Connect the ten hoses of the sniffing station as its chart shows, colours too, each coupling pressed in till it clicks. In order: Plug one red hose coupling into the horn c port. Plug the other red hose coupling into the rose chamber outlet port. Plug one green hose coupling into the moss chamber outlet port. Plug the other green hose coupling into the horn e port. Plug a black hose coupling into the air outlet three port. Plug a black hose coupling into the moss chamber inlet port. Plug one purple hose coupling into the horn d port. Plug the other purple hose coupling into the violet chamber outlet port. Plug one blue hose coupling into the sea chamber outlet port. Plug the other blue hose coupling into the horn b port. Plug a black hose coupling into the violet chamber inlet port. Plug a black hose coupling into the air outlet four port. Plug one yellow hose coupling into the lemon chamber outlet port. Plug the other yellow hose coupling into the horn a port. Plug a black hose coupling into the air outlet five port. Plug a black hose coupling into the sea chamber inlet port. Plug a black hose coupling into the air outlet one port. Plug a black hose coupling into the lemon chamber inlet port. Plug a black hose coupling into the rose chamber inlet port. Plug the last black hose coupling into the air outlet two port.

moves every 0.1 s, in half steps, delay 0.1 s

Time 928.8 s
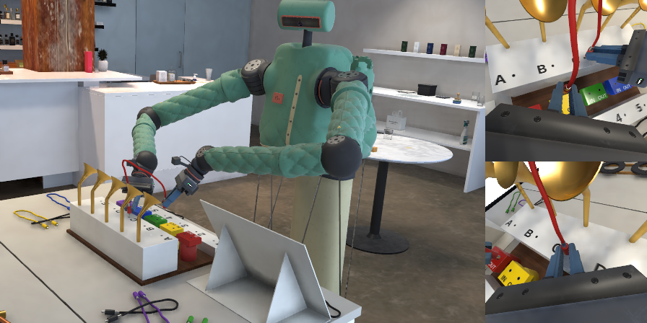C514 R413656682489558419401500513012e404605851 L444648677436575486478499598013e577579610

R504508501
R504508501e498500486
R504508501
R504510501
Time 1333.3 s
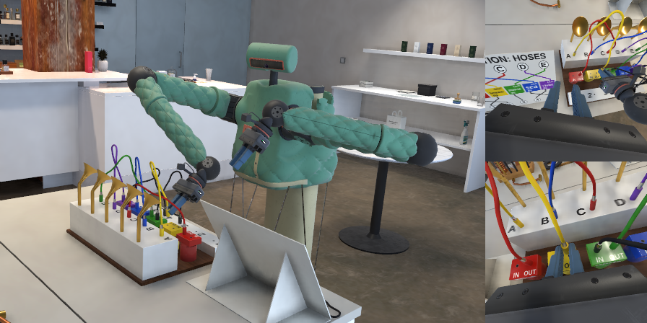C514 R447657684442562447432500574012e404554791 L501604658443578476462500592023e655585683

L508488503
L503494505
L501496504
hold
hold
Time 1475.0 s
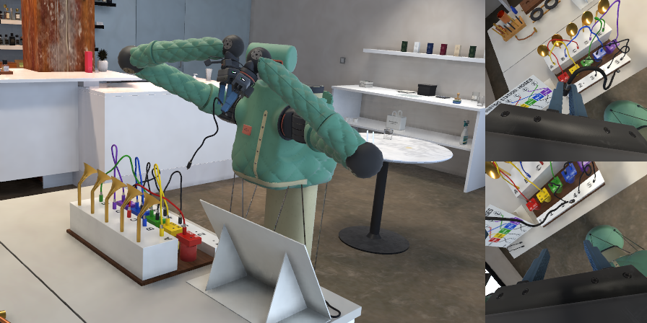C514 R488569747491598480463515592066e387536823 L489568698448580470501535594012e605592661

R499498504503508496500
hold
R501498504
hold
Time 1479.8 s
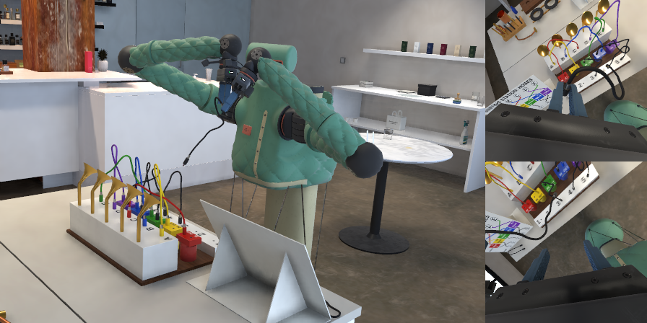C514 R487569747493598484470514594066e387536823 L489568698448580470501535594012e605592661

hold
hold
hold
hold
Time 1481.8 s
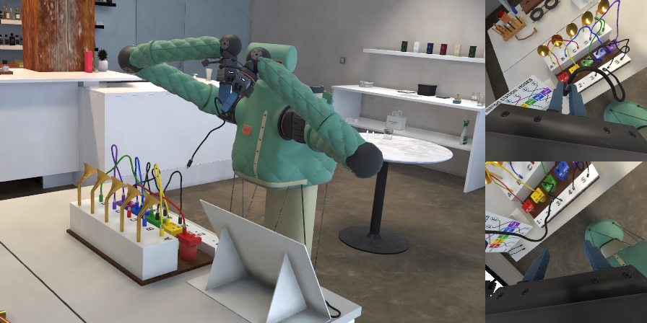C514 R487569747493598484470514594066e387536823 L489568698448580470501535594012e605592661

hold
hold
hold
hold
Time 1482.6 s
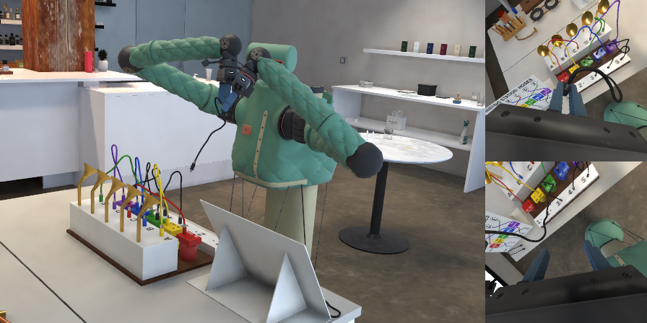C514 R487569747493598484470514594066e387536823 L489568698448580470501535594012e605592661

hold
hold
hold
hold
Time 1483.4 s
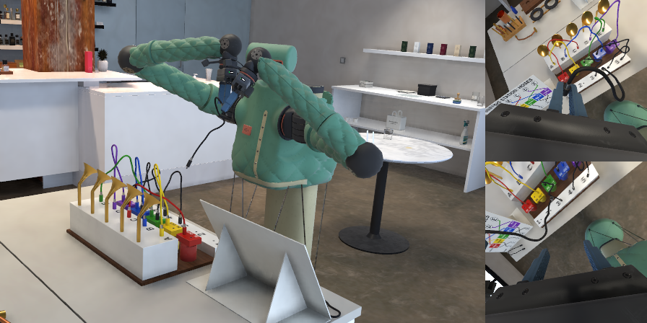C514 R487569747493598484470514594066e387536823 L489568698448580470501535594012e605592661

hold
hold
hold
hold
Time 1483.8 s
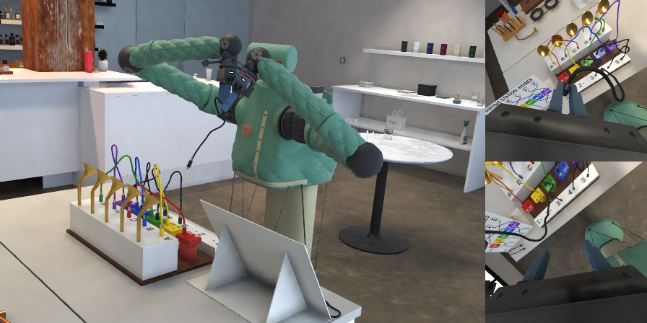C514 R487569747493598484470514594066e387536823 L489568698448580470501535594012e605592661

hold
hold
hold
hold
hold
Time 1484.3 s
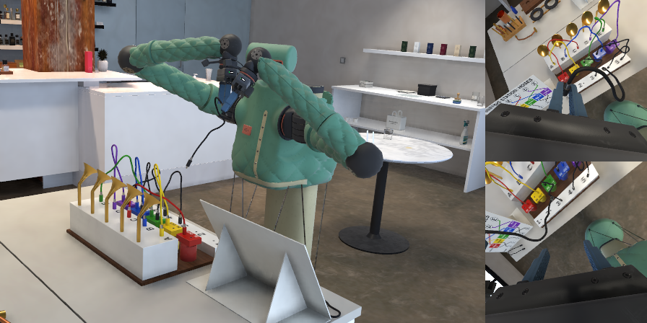C514 R487569747493598484470514594066e387536823 L489568698448580470501535594012e605592661

hold
hold
hold
R497502504498496502500
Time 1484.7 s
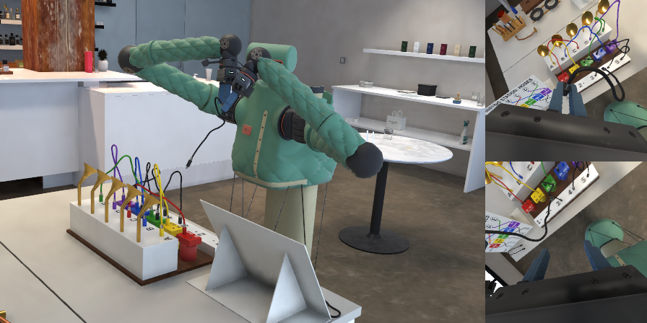C514 R487569747493598484470514594066e387536823 L489568698448580470501535594012e605592661

R496508501497494504484
R492518499495488505500
R488528496491482507500
R482540496488476511500
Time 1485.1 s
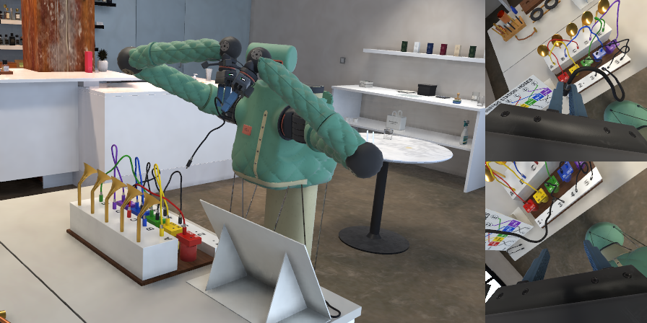C514 R486572746492598481464515592056e387538823 L489568698448580470501535594012e605592661

R478546495488472514500
R477552495486470516500
R477552493486470516500
R479552493485470518500
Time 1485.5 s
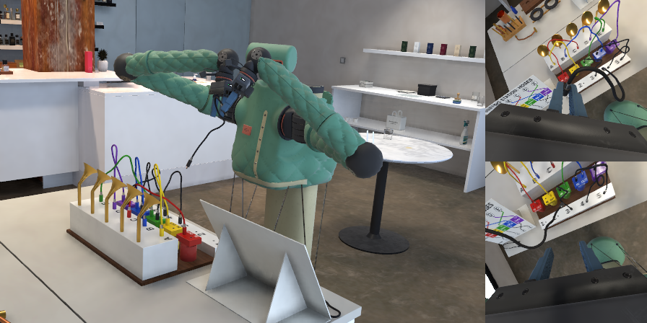C514 R481582744487594470444518581050e383545825 L489568698448580470501535594012e605592661

R479550493487470518500e482534512
R479548493487472518500
R479548493487474518500
R478548495489474521500
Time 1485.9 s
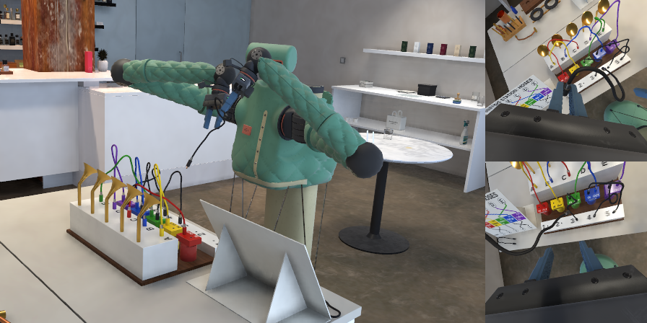C514 R477593742483589458427517566050e379551827 L489568698448580470501535594012e606592661

R479550493489472523500
R479550493489472523500
R478548495489474523500
R482540496491478521500
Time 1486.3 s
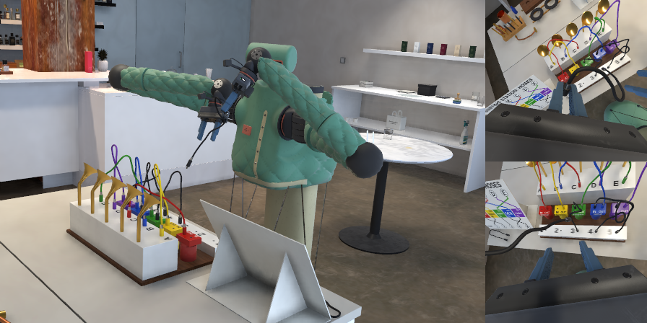C514 R472604740478582448413508549050e376557830 L489568698448580470501535594012e606592661

R486534498494482517500
R490524499494488511500
R492512499495494507500
hold
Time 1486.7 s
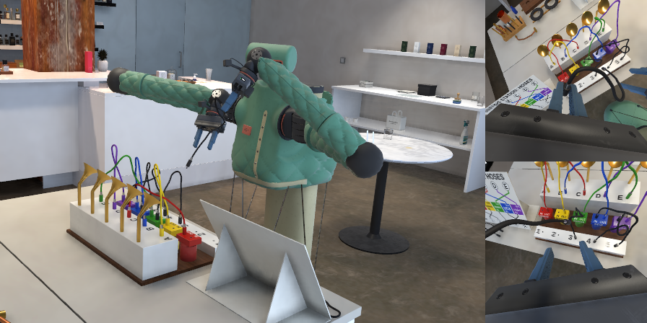C514 R469611739476577441408501539050e374561832 L489568698448580470501535594012e606592661

R499498504500498502500
R501498504
hold
hold
hold
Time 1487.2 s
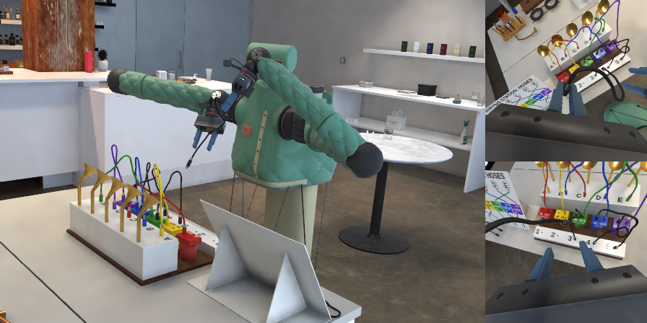C514 R469611739475577441407500538050e374561832 L489568698448580470501535594012e606592661

hold
hold
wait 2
R498498500498500502500
R496502497497500506500
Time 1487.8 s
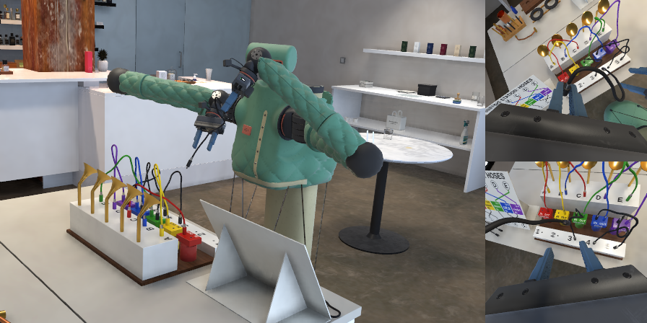C514 R469611739475577441407500538050e374561832 L489568698448580470501535594012e606592661

R493508493494498513500
R491514489491498521500
R488518484488498525500
R485518480488498529500
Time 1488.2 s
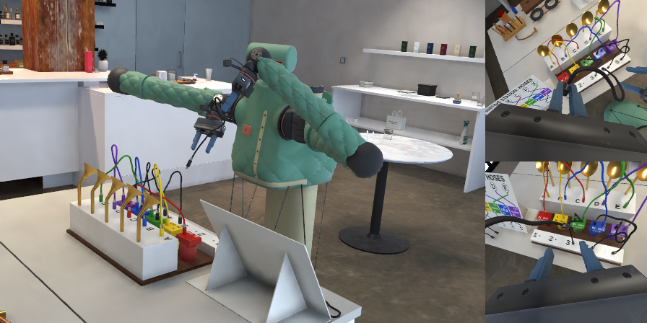C514 R468613737470572437407493537050e375560830 L489568698448580470501535594012e606592661

R483520477488496531500
R483520477487496533500
R483520475488496529500
R482516471491498523500
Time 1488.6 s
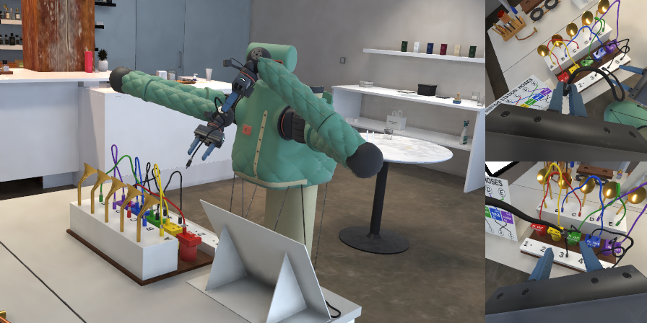C514 R464618732457559431410477536050e378558824 L489568698448580470501535594012e606592661

R484512470494500513500
R486506472497500508500
R487504474
R489502478
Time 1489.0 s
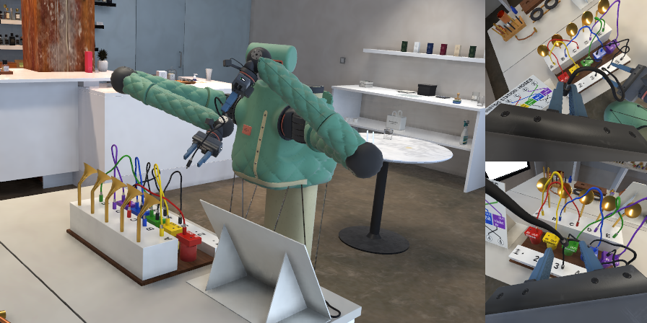C514 R461621725452550428413468537050e380558820 L489568698448580470501535594012e605592661

R492500485
R495498491
hold
hold
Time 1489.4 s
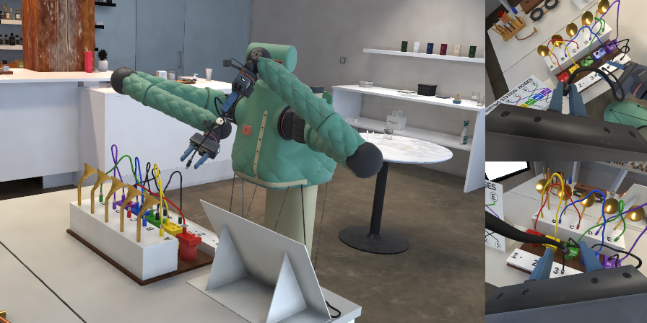C514 R459622721451550428413468537050e381559819 L489568698448580470501535594012e605592661

hold
hold
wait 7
R500498502498500500460
R500498502498500500460
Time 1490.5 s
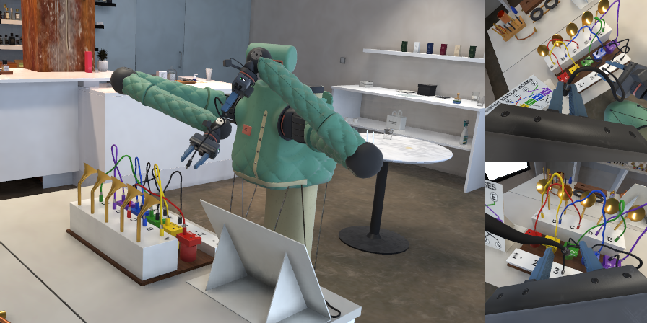C514 R459622721451550428413468537050e381559819 L489568698448580470501535594012e605592661

R502498502500500500460
R501496504500500500475
hold
hold
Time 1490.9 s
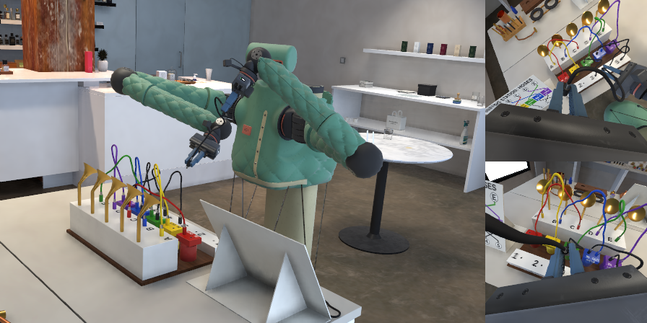C514 R459622721452549428413468537013e381559819 L489568698448580470501535594012e605592661

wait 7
R500500498500502498500 L498502500502498500500
R501506492501504496500 L495510495
R503514480499510492500 L490524484502496502500
R504522468500514488500 L485536474502494502500
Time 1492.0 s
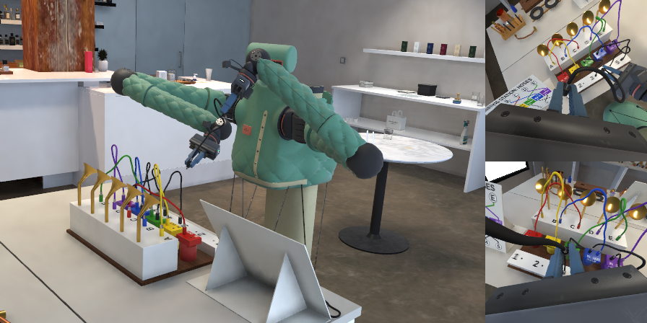C514 R459623719451550429413470538012e381560818 L488569697449580470500535594012e606592661

R506530458500520484500 L481550465504492503500
R507534450501524482500 L476560458505492505500
R507540447499528482500 L472566454503492505500
R508542443499530480500 L471570449503490505500
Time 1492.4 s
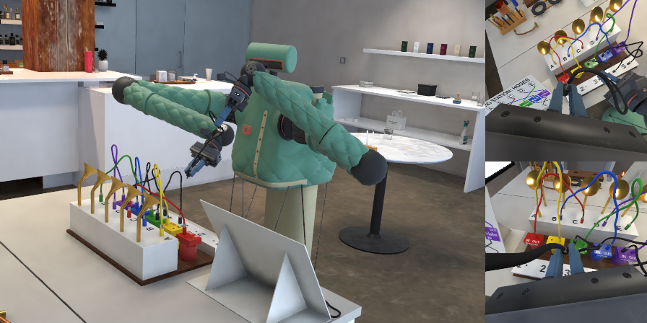C514 R460630710447557437417480551012e384568809 L484581689448580470494531595012e610598662

R508542445499530480500 L470570451501490504500
R508540445499530482500 L470570451501492504500
R510540445496530483500 L472566454499494504500
R508542443496532483500 L474566452499494504500
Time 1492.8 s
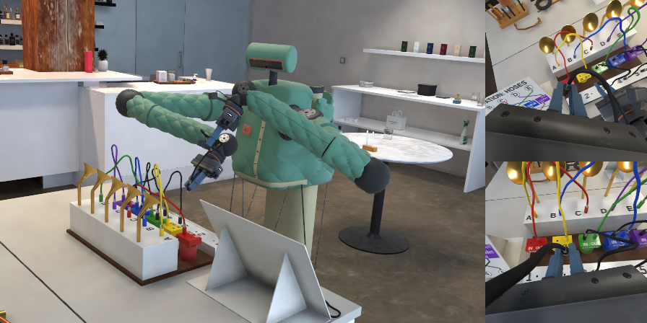C514 R462639697443564449428491569012e391579798 L477596678448580468487530595012e614605663

R502542446496530483500 L473570450497494504500
R493538451498524488500 L471570449497494504500
R480540455499516492500 L470568451497494504500
R471540460499512494500 L472560456495496503500
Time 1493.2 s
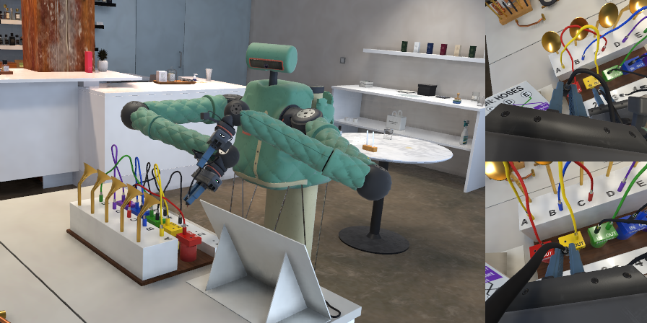C514 R462648686440569459442498582012e398590789 L472611667448578465482530594012e615611665

R466538467 L477554460495496503500
R467534475498502498500e505536497 L482542469
R470528484 L489528480498498502500
R475522488 L491514491
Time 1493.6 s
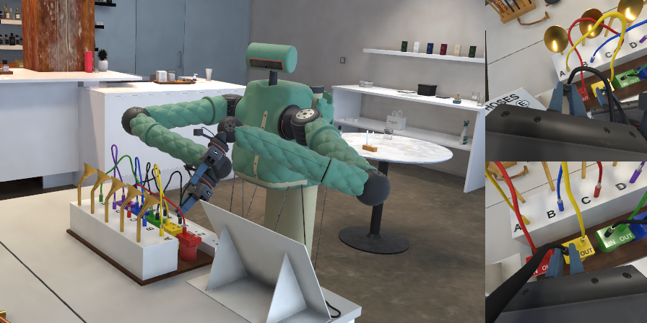C514 R455657679440570462446500584012e399595788 L467622658448577463480531593012e615615666

R485514494 L496504497
R492508497
hold
hold
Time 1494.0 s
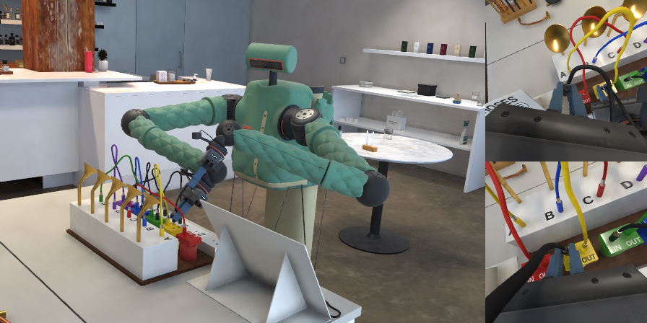C514 R452660677440570461446500584012e399598788 L467624657448576462479532592012e615616666

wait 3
R500496502
hold
R500496502
hold
hold
R500498502
R499502504502502498500
R499508504
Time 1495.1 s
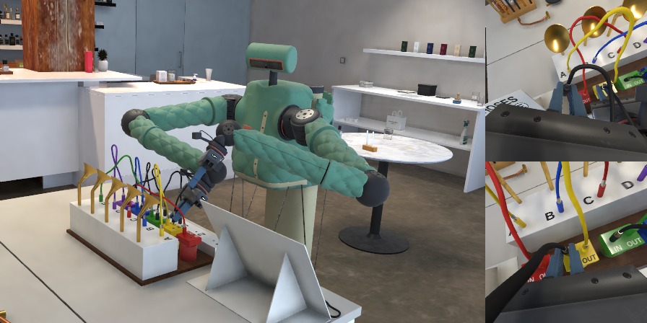C514 R452660676440570461446500584012e399598788 L467624657448576462479532592012e615616666

R499510506502502498500
R499508504502500498500
R499506504
R500506502
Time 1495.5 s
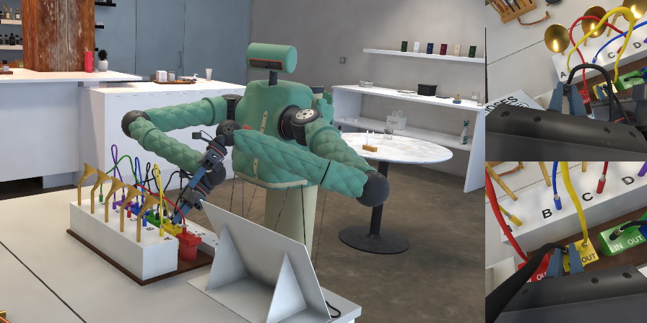C514 R451662677441572463447499585012e399599788 L467624657448576462479532592012e615616666

R500506502
R502506502
R501508504
R499510504
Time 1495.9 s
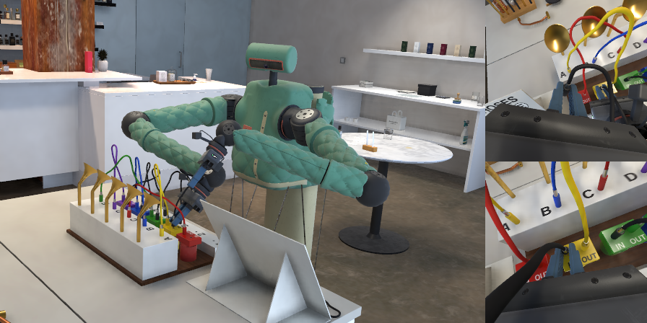C514 R451664677441572463446499584012e399600788 L467624657448576462479532592012e615616666

R498512502
R498514502
R498516502
hold
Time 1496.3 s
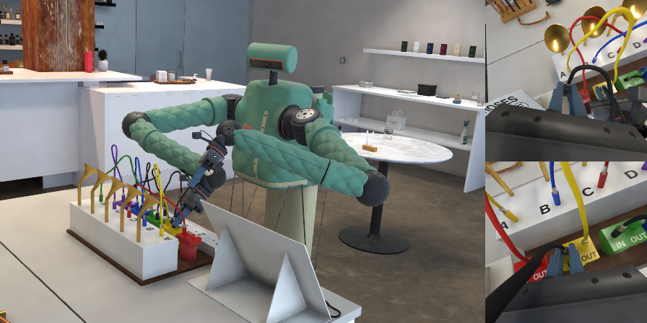C514 R452665677441572463446499584013e399601788 L467624657448576462479532592012e615616666

R498504502
R498498502
R498494502 L500496502
hold
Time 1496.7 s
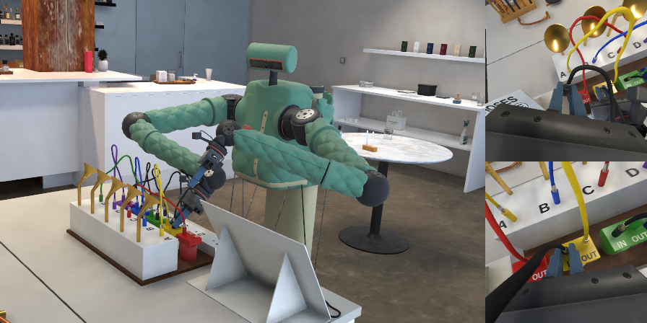C514 R452666677441572463446499584013e399601788 L466624657448576462479532592012e615617666

R498496502
hold
hold
hold
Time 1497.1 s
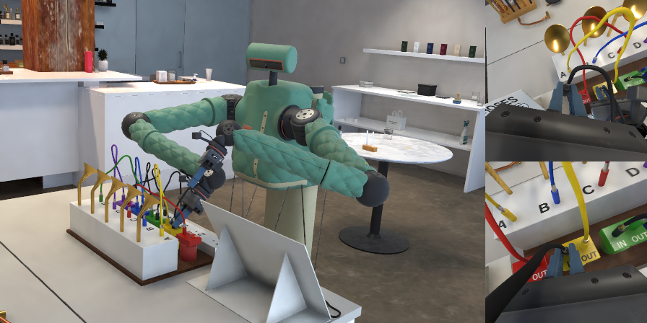C514 R452666677441572463446499584013e399601788 L467624657448576462479532592012e615616666

hold
R498496502498500500515
R500496502498500500510
R500492502
R505486505
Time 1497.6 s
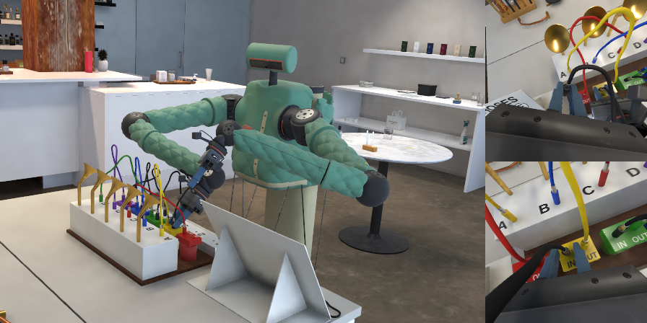C514 R451666677442572463446500584023e399601788 L466624657448576462479532592012e615616666

R509478507
R514468512
R518458515e507496493
R526450518
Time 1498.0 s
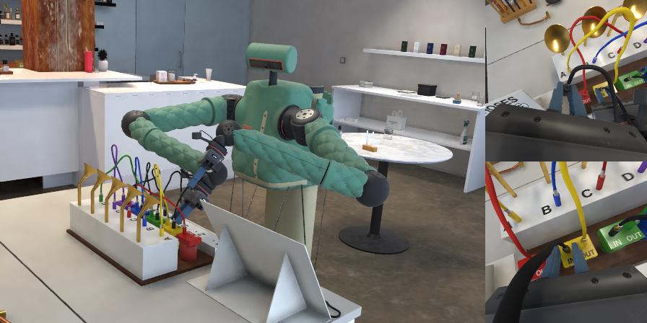C514 R453661678441572463446500584023e399599788 L466624657448576462479532592012e615616666

R533446525
R544448532
R549454541e514462484 L501496504
R549466551e514446488 L503500506
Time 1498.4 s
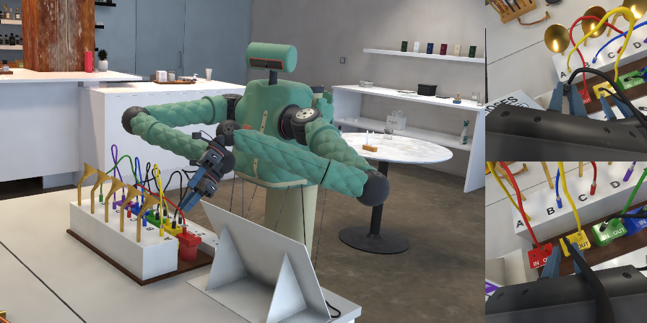C514 R461652683442572463446500584023e399595787 L467624657448576462479532592012e615616666

R546472563e509450491 L509504511501500504500e512502504
R539482580e504442501 L517514521503500506500
R520492588e490456513 L528518530507500511500
R499510595e476480527 L539538542510502514500
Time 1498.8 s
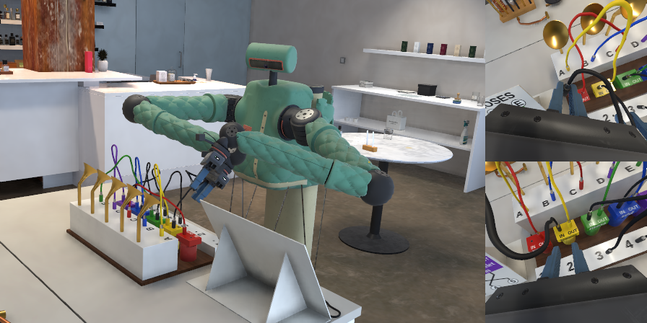C514 R469647696441572462446500584023e400582787 L469626660445575463478530593012e619615667

R479516596e473462537 L544542545512504518500
R462518598502502500500e463460547 L551552552513504520500
R453516592 L557554556515504520500
R449518588 L560554559515504520500
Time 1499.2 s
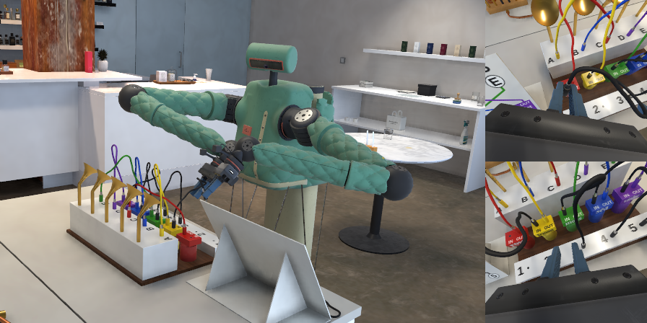C514 R465651715441572463446500584023e394574795 L479636669435570470477519595012e636613673

R450518582 L558558559517504521500
R456514569 L547556551516504518500
R462512555 L533556539512502514500
R473508537 L516558527509502509500
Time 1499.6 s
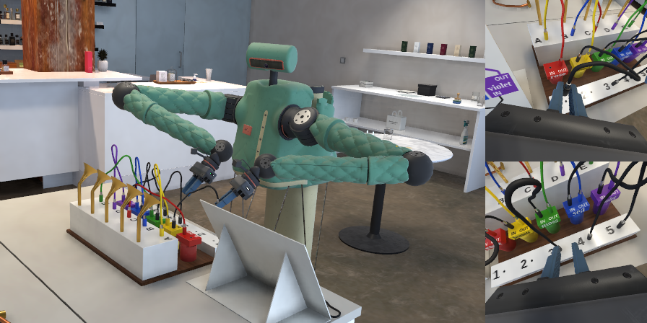C514 R455654731441572463446500584023e384574808 L489648680426563479478505597012e654602682

R483506522 L501562518507502507500
R492502511 L489560509
L482556501
L480544499500500500500
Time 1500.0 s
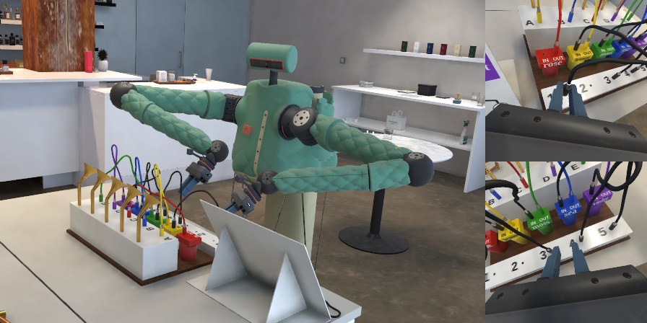C514 R452656735441572463447499585023e381574813 L489661682423561483478500598012e656603684

L484532500
L492518501
L494512501
hold
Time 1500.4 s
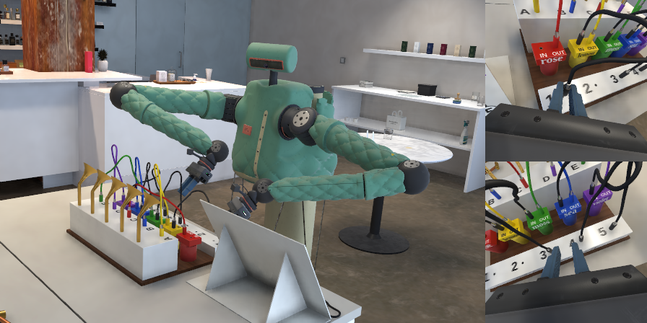C514 R452656735441572463447499585023e381574813 L486668682423561483478500598012e652609682

hold
hold
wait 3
L499506504
L499516504500500502500
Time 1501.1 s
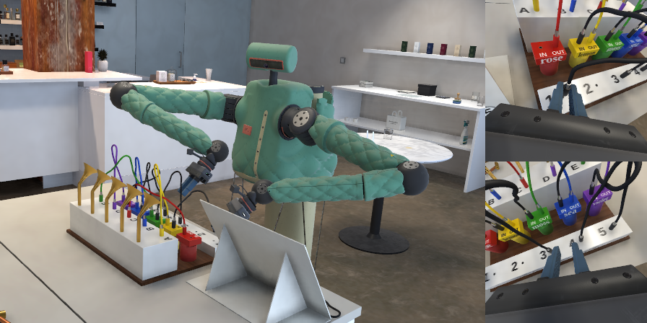C514 R452656735441572463447499585023e381574813 L486669682423561483478500598012e652610682

L499520504
L501516504500500502500
L499508504
hold
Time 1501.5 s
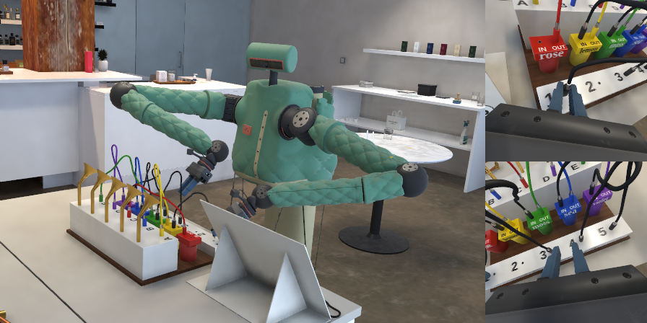C514 R452656735441572464447499585023e381574813 L486673682422560483478500598012e651612682

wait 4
L501498504
L502502502
L502506502498500500500
L500508502
